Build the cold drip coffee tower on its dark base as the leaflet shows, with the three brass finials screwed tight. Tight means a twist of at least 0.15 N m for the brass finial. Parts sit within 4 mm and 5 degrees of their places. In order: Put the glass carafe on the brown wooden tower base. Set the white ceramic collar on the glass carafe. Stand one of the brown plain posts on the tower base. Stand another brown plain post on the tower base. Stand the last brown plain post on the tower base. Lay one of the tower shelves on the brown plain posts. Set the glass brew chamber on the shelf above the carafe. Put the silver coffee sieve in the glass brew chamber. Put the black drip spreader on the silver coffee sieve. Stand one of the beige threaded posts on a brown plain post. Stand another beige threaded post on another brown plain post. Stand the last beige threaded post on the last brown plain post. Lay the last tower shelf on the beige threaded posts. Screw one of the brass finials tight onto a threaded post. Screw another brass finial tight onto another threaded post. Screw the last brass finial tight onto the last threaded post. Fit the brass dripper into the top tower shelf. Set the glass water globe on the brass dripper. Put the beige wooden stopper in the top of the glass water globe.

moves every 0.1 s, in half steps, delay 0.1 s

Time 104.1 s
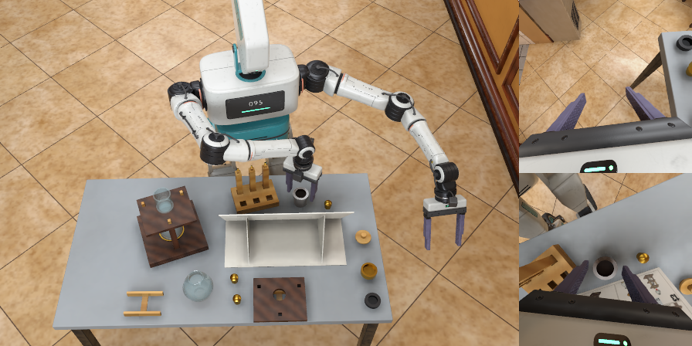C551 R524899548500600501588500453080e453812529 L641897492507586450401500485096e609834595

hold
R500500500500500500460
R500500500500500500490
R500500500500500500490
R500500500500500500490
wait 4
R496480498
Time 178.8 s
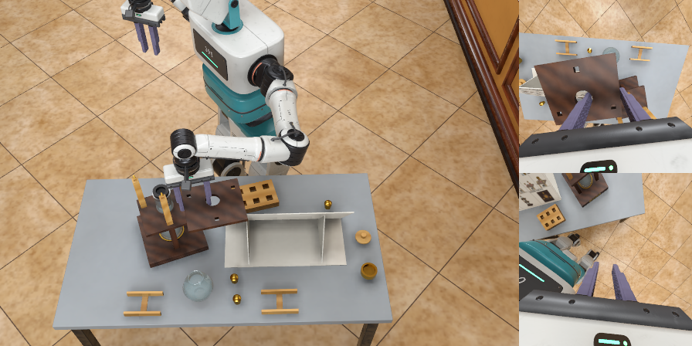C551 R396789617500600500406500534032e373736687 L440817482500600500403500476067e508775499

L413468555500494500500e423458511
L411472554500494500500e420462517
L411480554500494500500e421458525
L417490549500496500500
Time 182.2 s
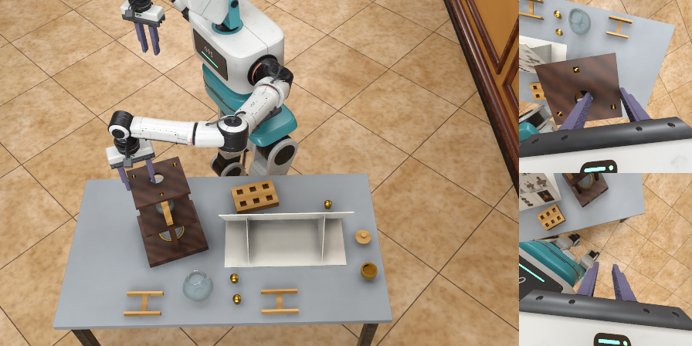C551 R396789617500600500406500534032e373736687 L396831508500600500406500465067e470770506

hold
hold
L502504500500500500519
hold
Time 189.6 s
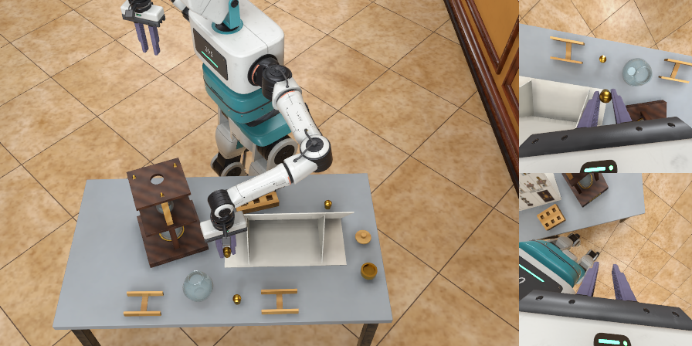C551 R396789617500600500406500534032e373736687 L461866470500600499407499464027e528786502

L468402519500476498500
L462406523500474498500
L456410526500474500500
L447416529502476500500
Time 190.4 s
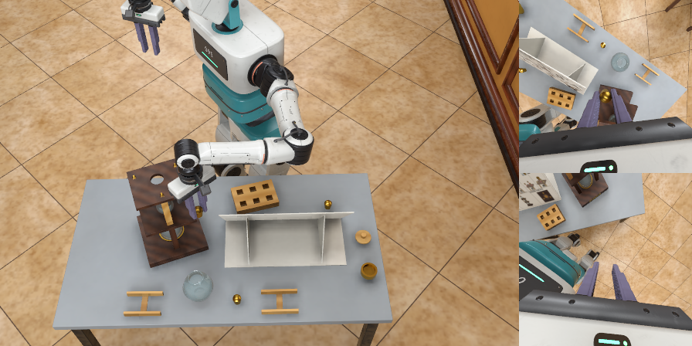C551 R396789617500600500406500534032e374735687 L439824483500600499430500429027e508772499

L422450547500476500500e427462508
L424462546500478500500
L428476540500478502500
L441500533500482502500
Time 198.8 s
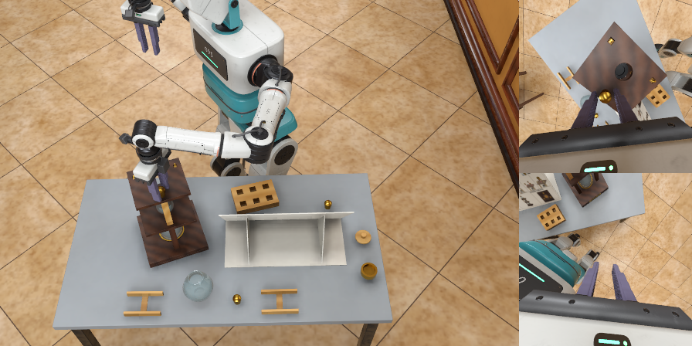C551 R396789617500600500406500534032e374736687 L414827497500600501526499597040e487774500

L500498500500394500500
L500498500500394500500
L500500500500394500500
L500500500500394500500
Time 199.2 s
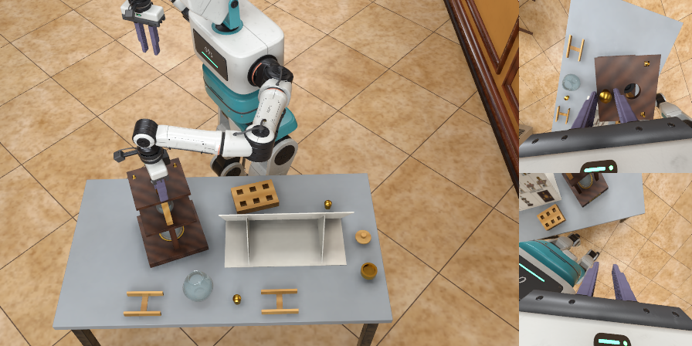C551 R396789617500600500406500534032e374736687 L414826497499600500439500579040e488773500

L500500500500394500500
L500500500500394500500
L500500500500394500500e500488502
L500498500500394500500
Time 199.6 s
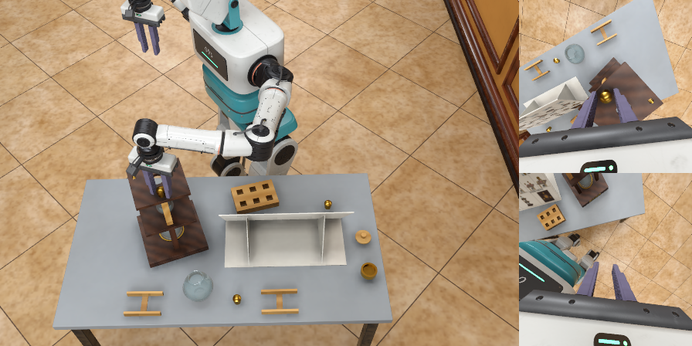C551 R396789617500600500406500534032e374736687 L414826497499600500402499519040e488772500

L500498500500394500500
L500500500500394500500
L500500500500394500500
L500500500500394500500
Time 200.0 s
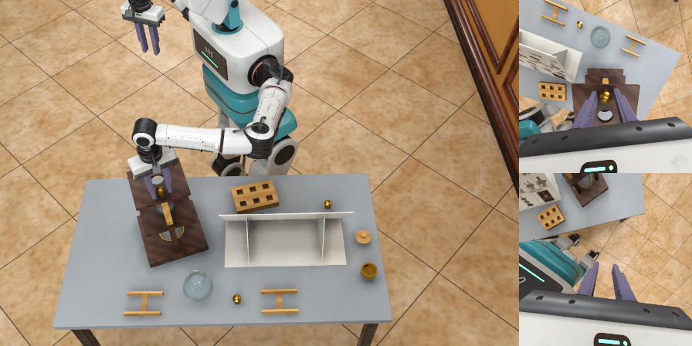C551 R396789617500600500406500534032e374736687 L414826497500600499419499441040e488770500

L500498500500396500500e498486504
L500498500500422500500
L500500500500458500500
L500502500500482500500
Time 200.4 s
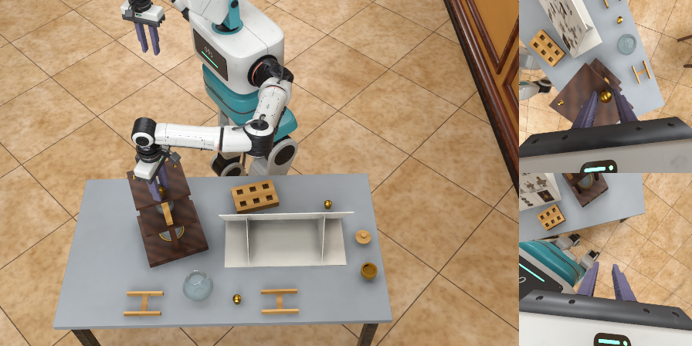C551 R396789617500600500406500534032e374736687 L414826497500600499473499404040e488768501

hold
hold
L500500500500502500460
hold
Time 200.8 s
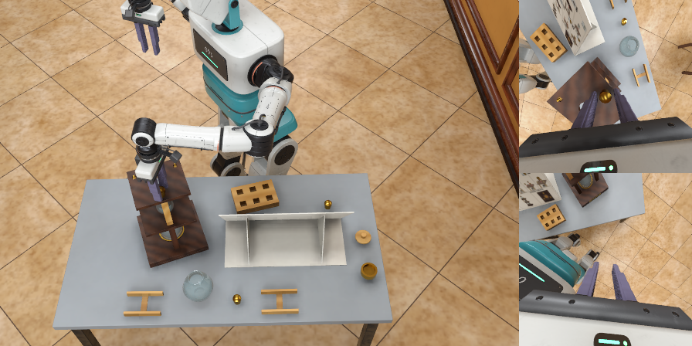C551 R396789617500600500406500534032e374736687 L414826497500600499477499403040e488768501

hold
hold
hold
hold
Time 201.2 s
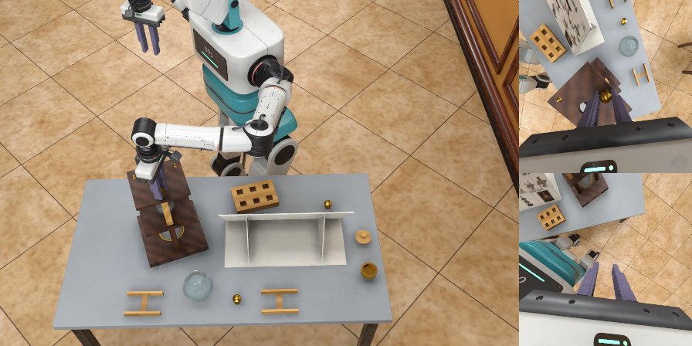C551 R396789617500600500406500534032e374736687 L414826497500600499477499403027e488768501

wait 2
L502504500
L502508500500508500500
L500508500502546498500
L500508500502586498500
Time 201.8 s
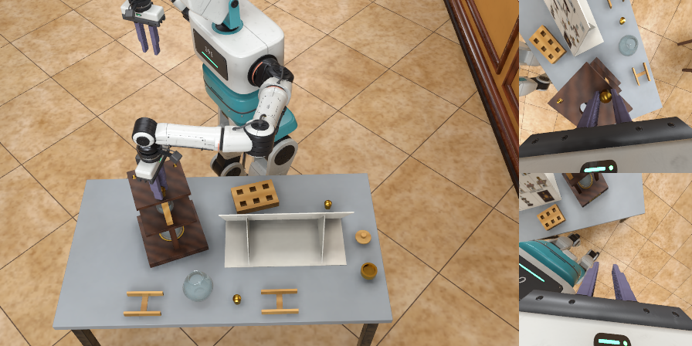C551 R396789617500600500406500534032e374736687 L414826497500600499469499405027e488769501

L500508500500604500500
L500508500500608500500
L500508500500608498500
L500508500500610498500
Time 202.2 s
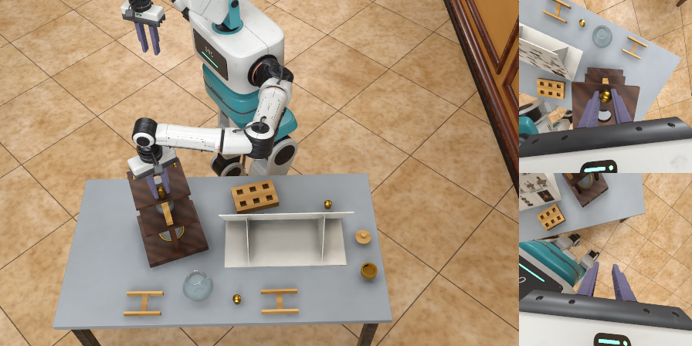C551 R396789617500600500406500534032e374736687 L414826497500600499411499454027e488770500

L500508500500610500500
L502508498500608500500e504504498
L502508498500608500500e504504498
L500508500500608500500e500506498
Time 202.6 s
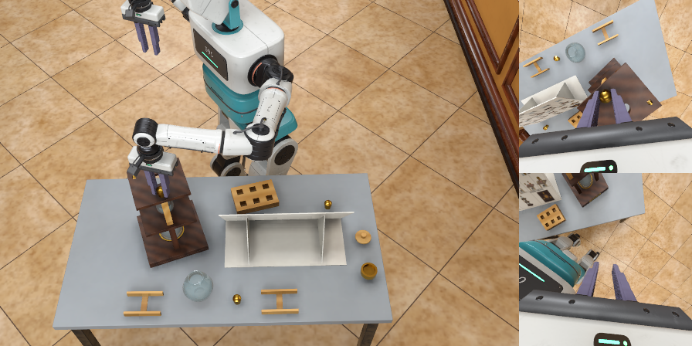C551 R396789617500600500406500534032e374736687 L414826497499600500410499544027e488772500

L500508500500608500500e498508498
L500508500500610500500e498510498
L500508500500610500500e496504500
L500508500500608500500
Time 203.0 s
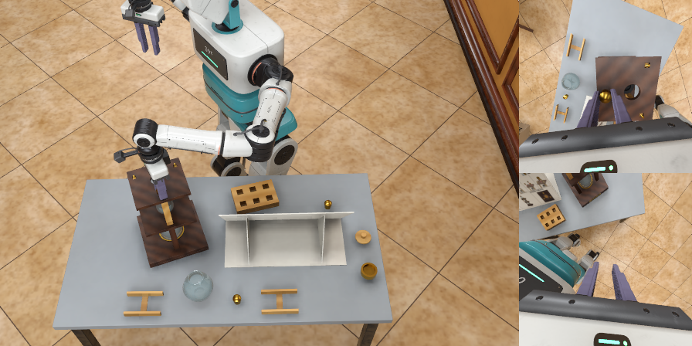C551 R396789617500600500406500534032e373736687 L414826497499600500472499596027e488773500

L500510500500608500500
L500510500500610500500
L500510500500610500500
L500510498500608500500
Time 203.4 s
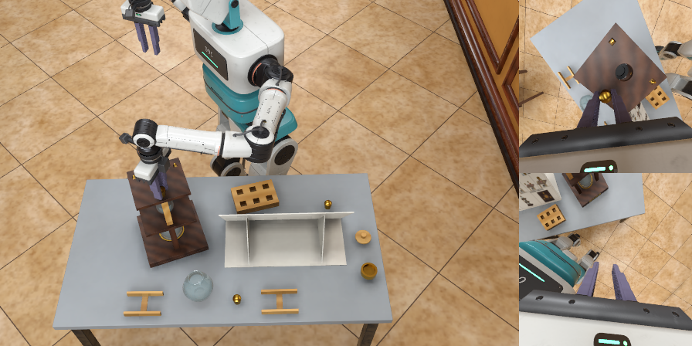C551 R396789617500600500406500534032e374736687 L414826497499600501552500585027e488774500

L500510498500608498500
L500510500500608498500
L500510500500608500500e498500500
L500510498500610500500
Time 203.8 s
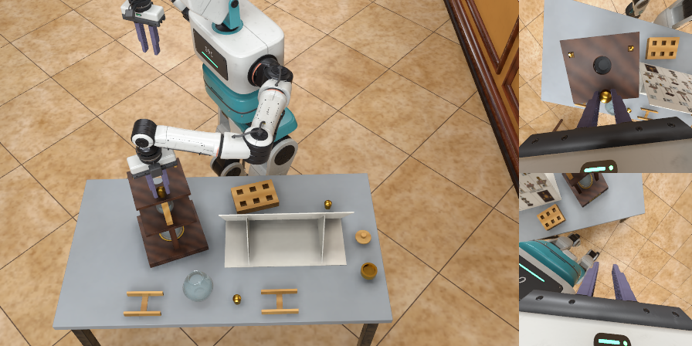C551 R396789617500600500406500534032e374736687 L414826497500600500598499519027e487775500

L500510498500610500500
L500510500500608500500
L500510500500608500500
L500510498500608498500
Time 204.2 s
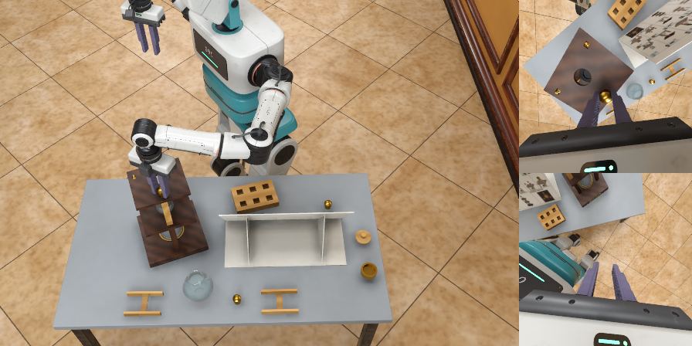C551 R396789617500600500406500534032e374736687 L414826497501600500586499449027e487775500

L500510498500610498500
L500510500500602500500
L500510500500562500500
hold
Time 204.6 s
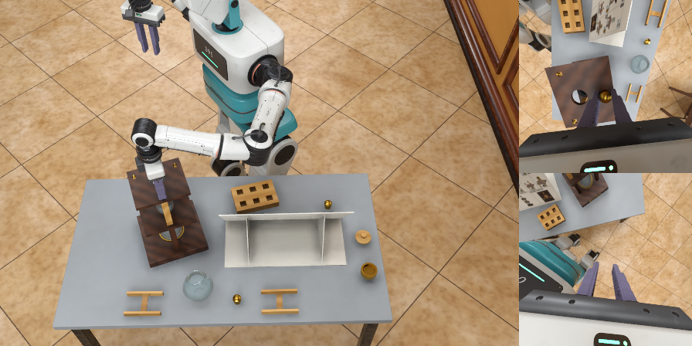C551 R396789617500600500406500534032e374736687 L414826497500600499528499404027e486777500

L500510498502504498500
hold
hold
L500500498500500500500
hold
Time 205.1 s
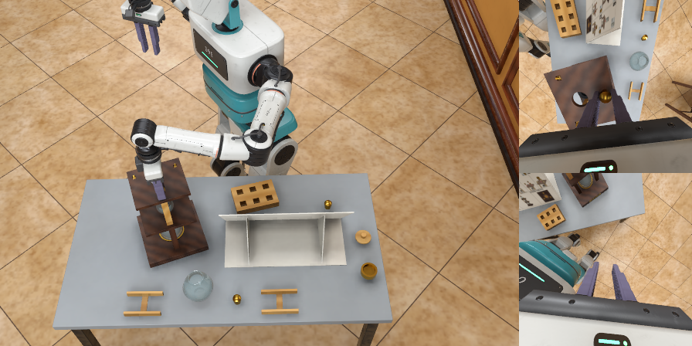C551 R396789617500600500406500534032e374736687 L414826497501600500524499403027e486777500

hold
hold
hold
L500502500500500500514
L500502500500500500513
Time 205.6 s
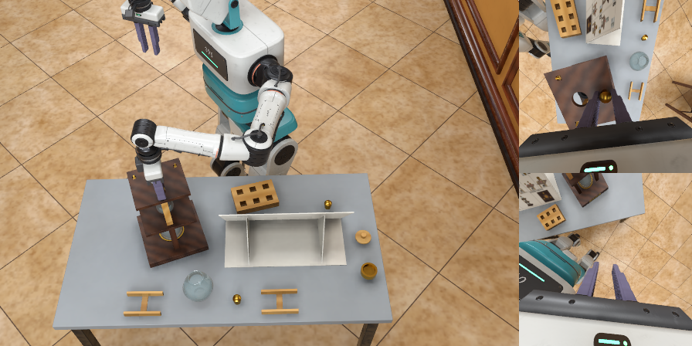C551 R396789617500600500406500534032e374736687 L414826497501600500524500403027e486777500

hold
hold
L500500500500496500500
L500498502500482500500
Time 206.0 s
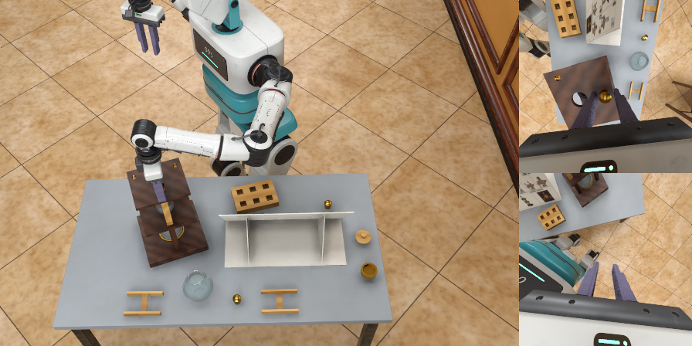C551 R396789617500600500406500534032e374736687 L414826497501600500524500403040e486777500

L500498502500460500500
L500500502500430500500
L500500500500406500500
L500500500500396500500
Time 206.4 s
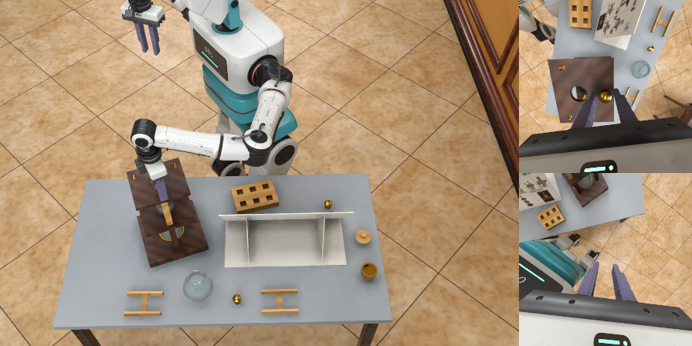C551 R396789617500600500406500534032e374736687 L414826497501600500561500421040e486777500

L500500500500394500500
L500500500500396500500
L500500500500396500500e504492500
L500500500500396500500
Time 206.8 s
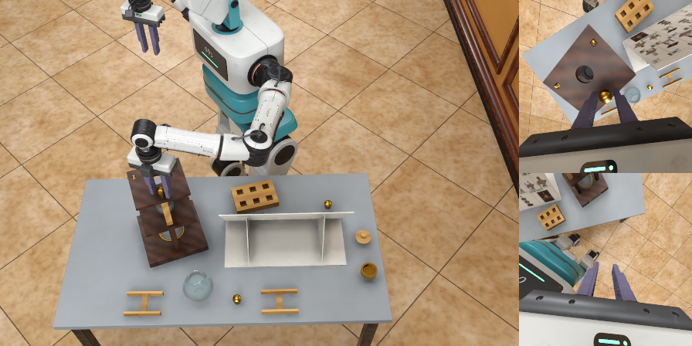C551 R396789617500600500406500534032e374736687 L414826497501600500598499480040e486777500

L500500500500396500500
L500500500500394500500
L500500500500394500500
L500500500500396500500
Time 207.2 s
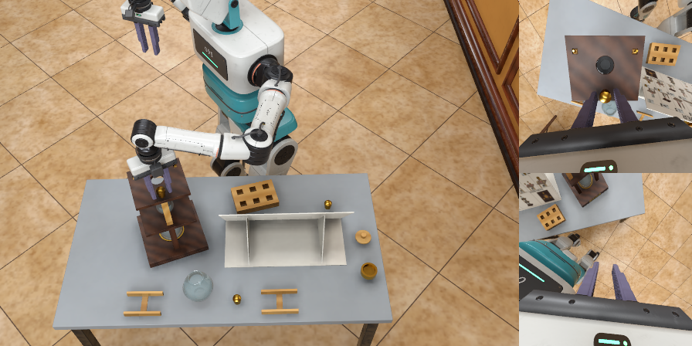C551 R396789617500600500406500534032e374736687 L414826497501600501582499557040e486776500

L500500500500396500500e506492501
L500500500500396502500
L500500500500396502500
L500500500500394500500
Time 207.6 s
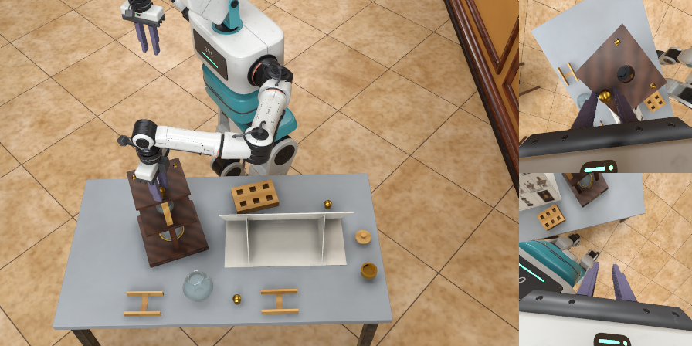C551 R396789617500600500406500534032e374736687 L414826497499600501505499600040e488775500

L500500500500406500500
L500500500500440500500
L500500500500472500500
hold
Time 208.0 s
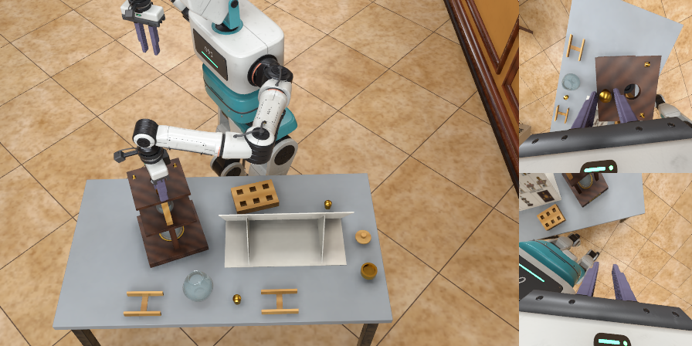C551 R396789617500600500406500534032e374736687 L414826497499600500451499587040e488774500

L500500500500498500500
L500500500500500500460
hold
hold
hold
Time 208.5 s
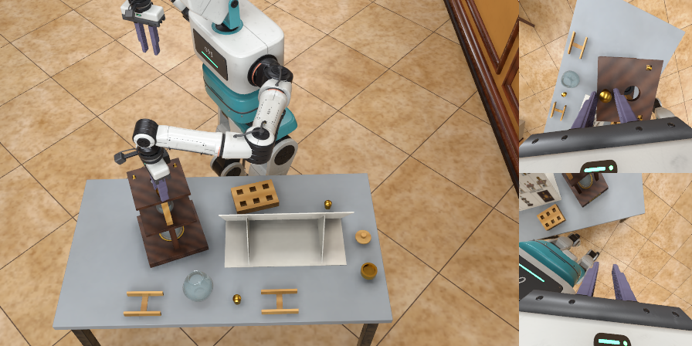C551 R396789617500600500406500534032e374736687 L414826497499600500448499585040e488774500

hold
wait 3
L500506500
L500510500500508500500
L500510500500542500500
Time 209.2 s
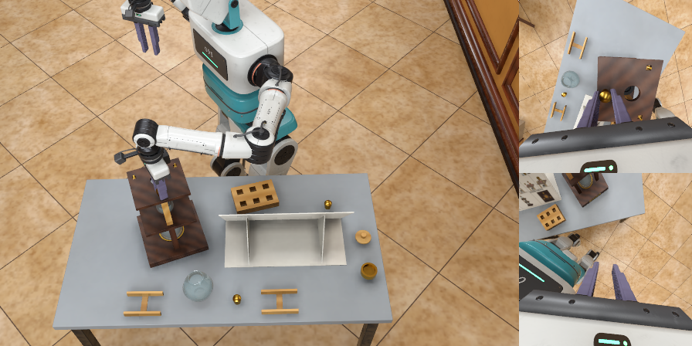C551 R396789617500600500406500534032e374736687 L414826497499600500448499585027e488774500

L500510500500580498500
L500510500500598498500e500502500
L500510500500600500500
L500510500500600500500
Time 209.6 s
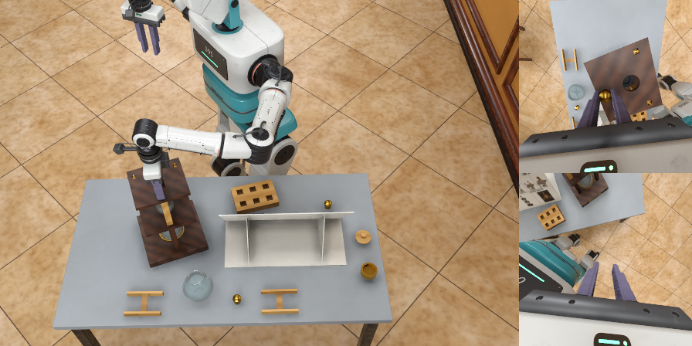C551 R396789617500600500406500534032e373736687 L414826497499600500506500600027e488775500

L500510498500600498500
L500510498500600498500
L502510500500600500500
L502510500500600500500
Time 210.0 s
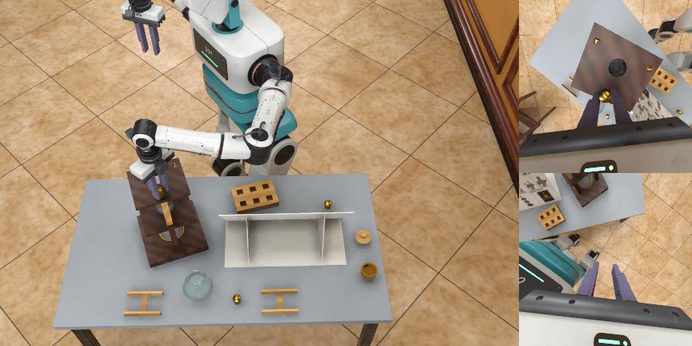C551 R396789617500600500406500534032e373736687 L414826497500600501566500575027e487776500

L500510498500600498500e500504500
L500510498500602498500e496498502
L500510498500602498500
L500510498500600500500
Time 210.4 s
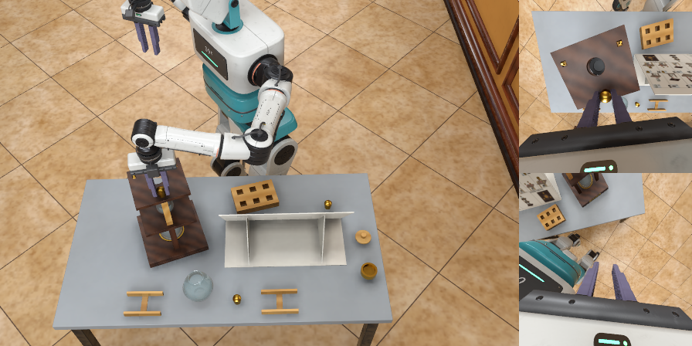C551 R396789617500600500406500534032e374736687 L414826497501600500600500498027e486776500

L502510498500600500500
L500510500500600500500
L500510500500600498500
L500510498500600498500
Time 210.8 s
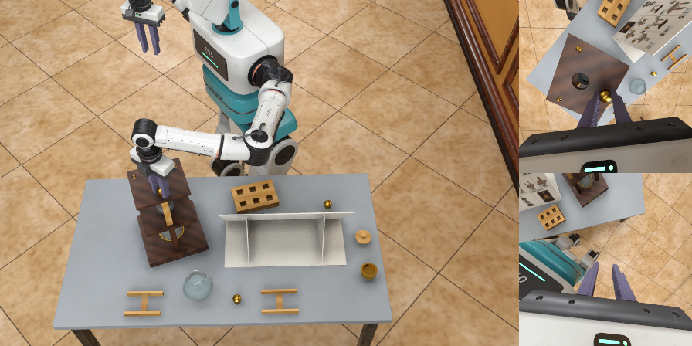C551 R396789617500600500406500534032e374736687 L414826497500600500577500436027e486777500

L500510498500594500500
L502510498500558500500
L500510500500520500500
hold
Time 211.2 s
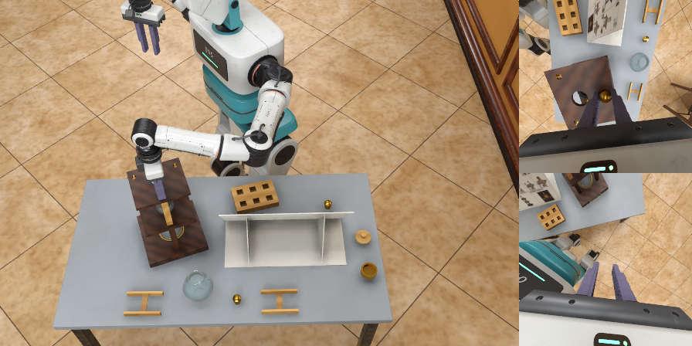C551 R396789617500600500406500534032e374736687 L414826497500600499524499403027e486778500

hold
L500500498
hold
hold
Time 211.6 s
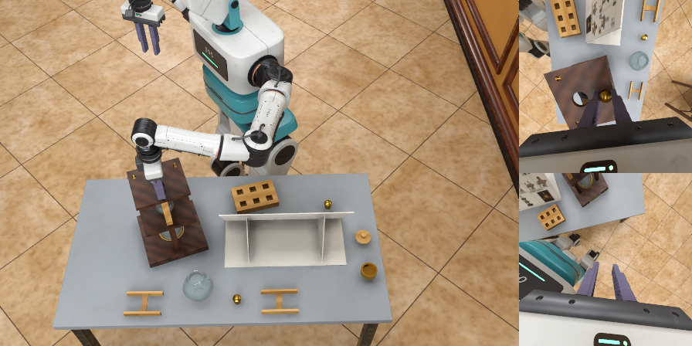C551 R396789617500600500406500534032e374736687 L414826497501600499524499403027e486778500

hold
L500502500500500500515
L500502500500500500513
hold
hold
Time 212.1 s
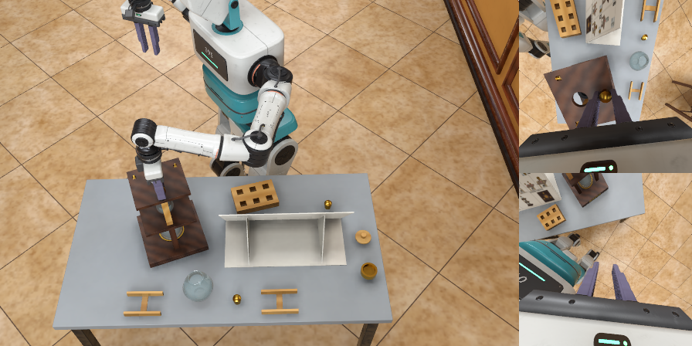C551 R396789617500600500406500534032e374736687 L414826497501600500524499403041e486778500

L500500500500496500500
L500502500500464500500
L500506500500422500500
L500506500500400500500
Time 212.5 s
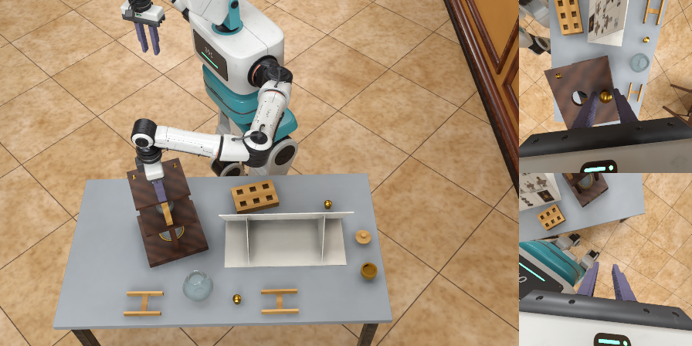C551 R396789617500600500406500534032e374736687 L414827497501600500535499406040e486778500

L502504500500394500500
L502500500500392500500
L500498500500394500500
L498498500500394500500e504494500
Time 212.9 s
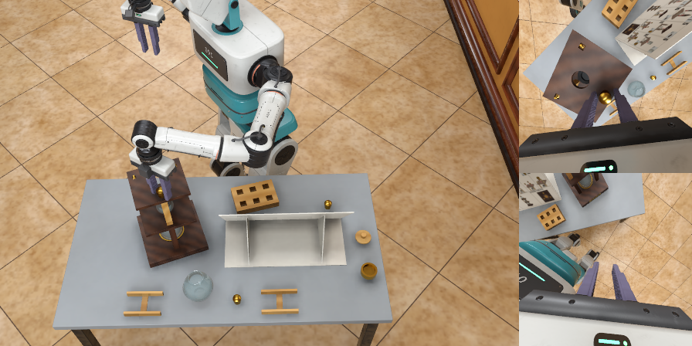C551 R396789617500600500406500534032e374736687 L414828497501600500592499460040e486778500

L498500500500394500500
L500500500500394500500
L500500502500394502500
L500500500500394502500
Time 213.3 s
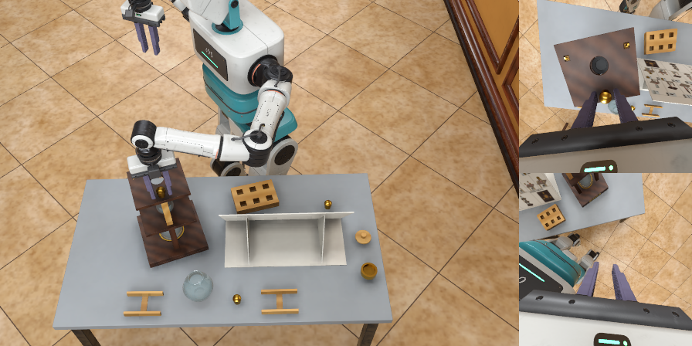C551 R396789617500600500406500534032e374736687 L414827497501600500592499540040e486777500

L500498500502394500500e506494501
L500500500502394500500
L500500500500394500500
L500498500498394500500
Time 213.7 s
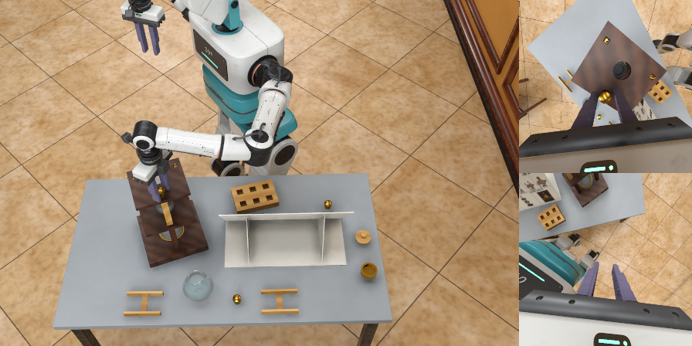C551 R396789617500600500406500534032e374736687 L414827497500600501524499597040e487776500

L500498500500394500500
L500500500500394500500e504492500
L500500498500394500500
L500500500500394500500
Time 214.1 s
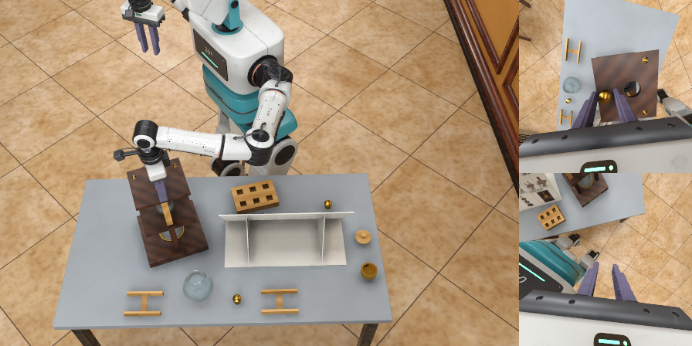C551 R396789617500600500406500534032e374736687 L414827497499600500445500584040e488775500

L500500500500394500500
L500498500500396500500
L500498500500396500500
L500500500500394500500e502490502
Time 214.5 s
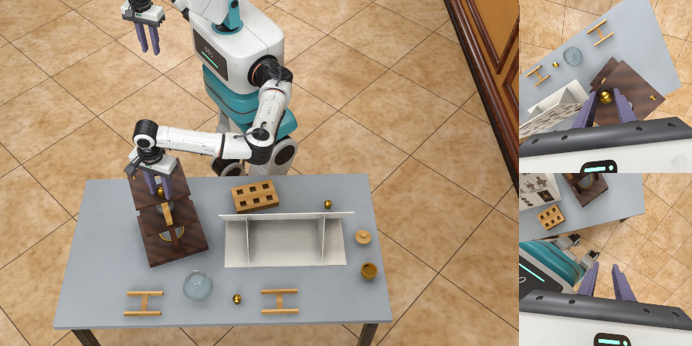C551 R396789617500600500406500534032e374736687 L414827497499600500404499527040e488775500

L500500500500394500500
L500498500500394500500
L500498500500394500500
L500500500500394498500
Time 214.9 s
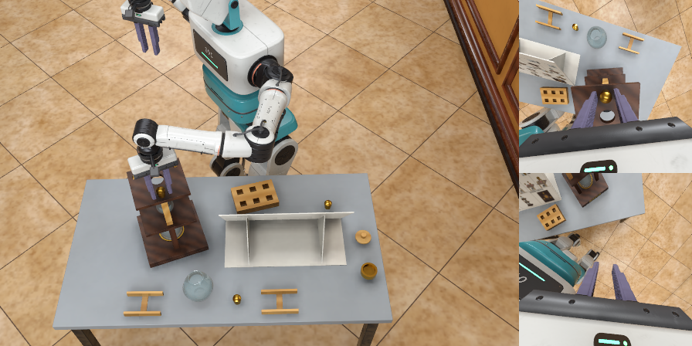C551 R396789617500600500406500534032e374736687 L414827497499600499414499448040e488773500

L500500500500396498500
L500500500500424500500
L500500500500460500500
L500500500500484500500
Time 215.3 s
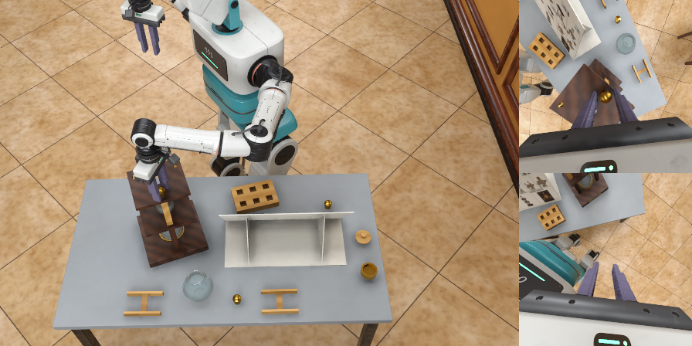C551 R396789617500600500406500534032e374736687 L414826497501600499473499404040e487773500

hold
hold
L502500500500502500460
hold
